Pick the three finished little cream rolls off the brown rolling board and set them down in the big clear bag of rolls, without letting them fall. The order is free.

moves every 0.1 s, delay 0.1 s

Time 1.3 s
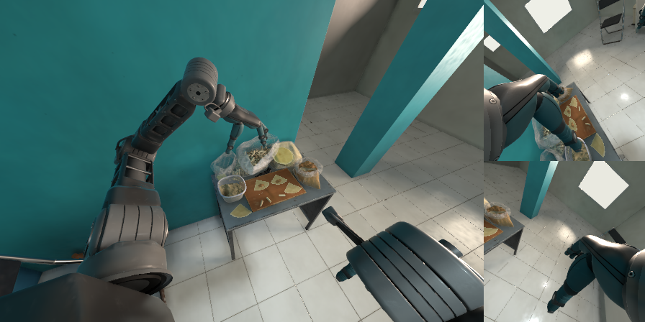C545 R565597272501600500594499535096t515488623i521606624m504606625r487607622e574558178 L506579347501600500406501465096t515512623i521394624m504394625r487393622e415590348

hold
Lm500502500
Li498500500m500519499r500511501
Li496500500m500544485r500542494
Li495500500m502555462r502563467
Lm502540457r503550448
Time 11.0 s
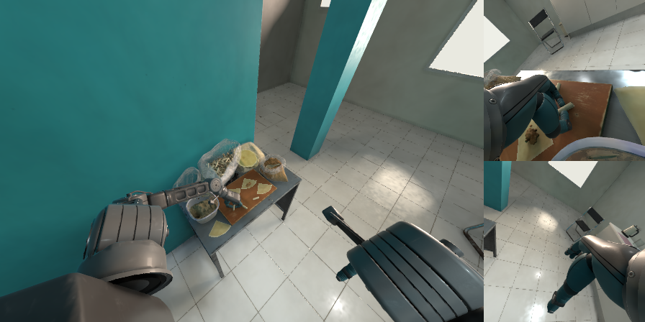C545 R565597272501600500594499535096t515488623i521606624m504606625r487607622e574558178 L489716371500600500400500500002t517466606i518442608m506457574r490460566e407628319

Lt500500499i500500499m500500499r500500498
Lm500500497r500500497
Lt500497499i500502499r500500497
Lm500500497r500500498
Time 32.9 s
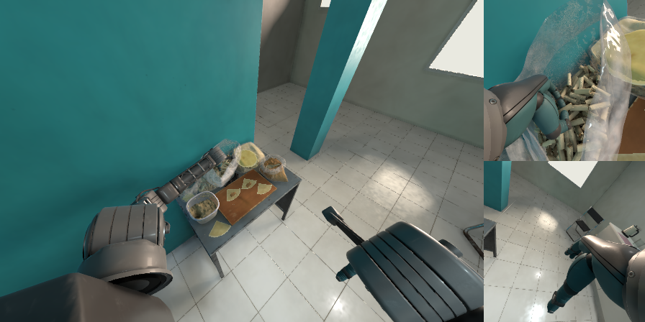C545 R565597272501600500594499535096t515488623i521606624m504606625r487607622e574558178 L465682418500600500536500407000t518466606i519444608m507456570r490459562e417632323

Li499493500m499500502
Lt500502500m499499502
Li500497501
Lt500501501m500500501
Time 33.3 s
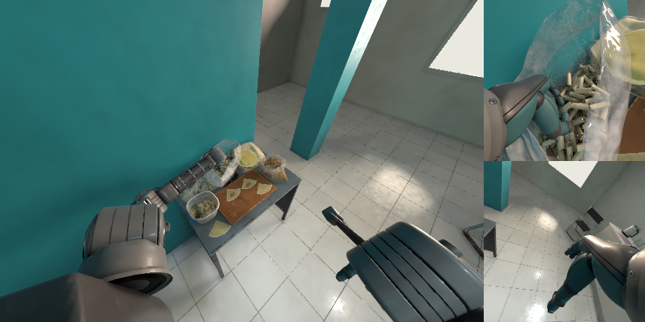C545 R565597272501600500594499535096t515488623i521606624m504606625r487607622e574558178 L465682418500600500536500407008t517469606i518437607m506457573r490460566e417632323

hold
Li499499500
hold
L500499500t500502500i499498500
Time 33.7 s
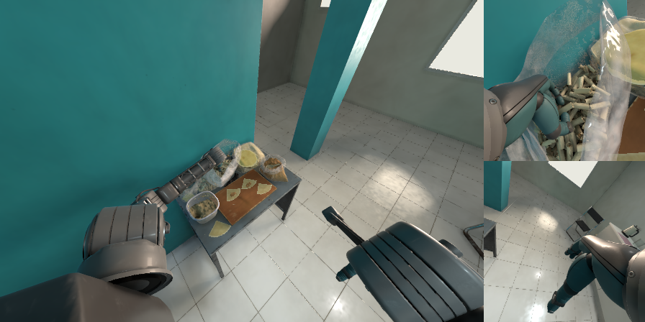C545 R565597272501600500594499535096t515488623i521606624m504606625r487607622e574558178 L465682418500600500536500407009t517470607i518436608m506457574r490460566e417632323

L500494500
L500487500t500502500
L501477498
L504469495t500499500i500501500
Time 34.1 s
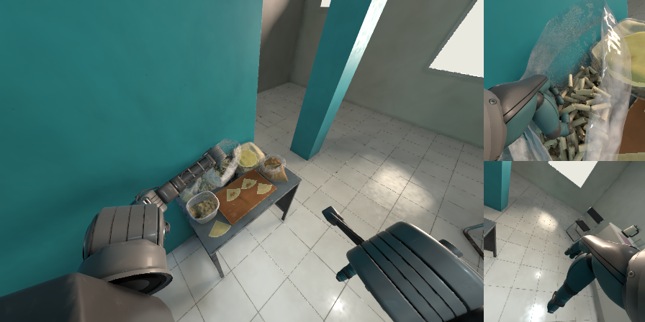C545 R565597272501600500594499535096t515488623i521606624m504606625r487607622e574558178 L465680418500600500536500407012t517472607i517434608m506457574r490460566e417631323

L509466486t500499500e494495501
L515467476e495497499
L520472468e497500497
L523478464e500503496
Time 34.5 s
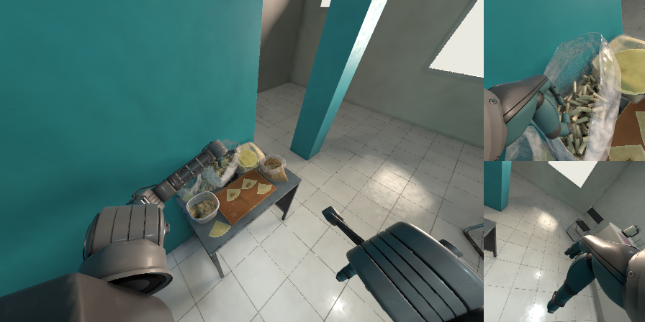C545 R565597272501600500594499535096t515488623i521606624m504606625r487607622e574558178 L469666413500600501536501407011t517471607i517434608m506457574r490460566e415630323

L524481463e502504497
L523480464e504504499
L521482468e505503501
L517485473e505502502
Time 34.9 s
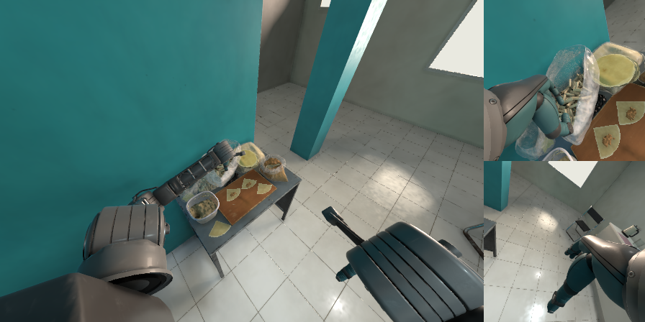C545 R565597272501600500594499535096t515488623i521606624m504606625r487607622e574558178 L479658398500600501536501407011t517471607i517435608m506457574r490460566e416631322

L511492484
hold
L500500500
hold
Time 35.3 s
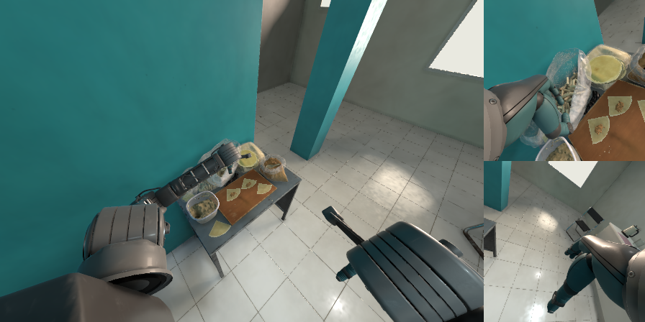C545 R565597272501600500594499535096t515488623i521606624m504606625r487607622e574558178 L484654390500600500536500407011t517471607i517435608m506457574r490460566e417632322

hold
hold
hold
hold
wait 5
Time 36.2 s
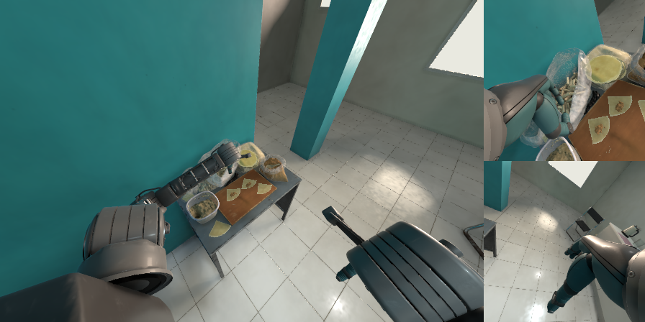C545 R565597272501600500594499535096t515488623i521606624m504606625r487607622e574558178 L484654391500600500536500407011t517471607i517435608m506457574r490460566e417632322

hold
hold
hold
hold
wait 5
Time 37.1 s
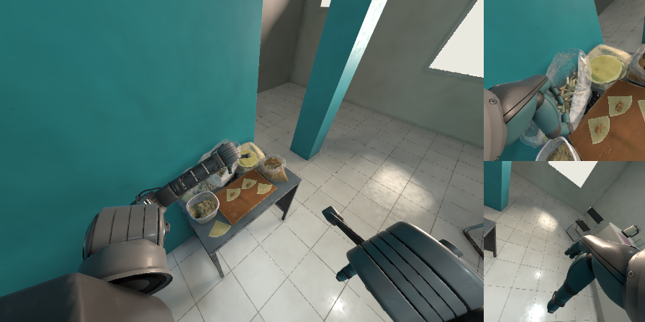C545 R565597272501600500594499535096t515488623i521606624m504606625r487607622e574558178 L484654391500600500536500407011t517471607i517435608m506457574r490460566e417632322

done
